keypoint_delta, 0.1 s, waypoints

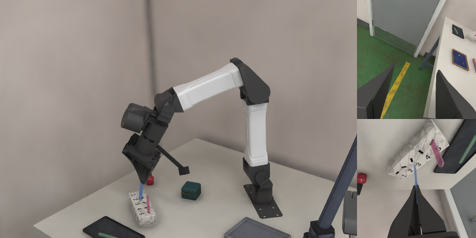R -132 705 1252, -47 87 14, -32 -2 -95, 2. L 95 718 620, -81 34 47, 45 -14 88, 75. Camera 820, -2 38 92, 100 5 0

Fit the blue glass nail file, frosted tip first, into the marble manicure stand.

R501499501501501493504502502
